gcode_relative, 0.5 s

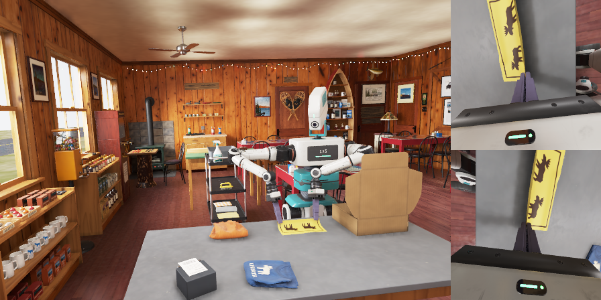R 355 -352 40, 29 14 -95, 95 0 30, 2. L 354 -139 40, 29 -13 -95, -96 0 -30, 2. Base. Camera 1912 -830 672, -98 12 -13, 12 99 -4

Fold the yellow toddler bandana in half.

T1 G91 G1 X19.1 Y0.8 Z55.7 A0.3 B-1.7 C0.3 S5.1
T2 G91 G1 X19.9 Y-0.3 Z55.6 A-0.1 B-2.1 C0.0 S0.0
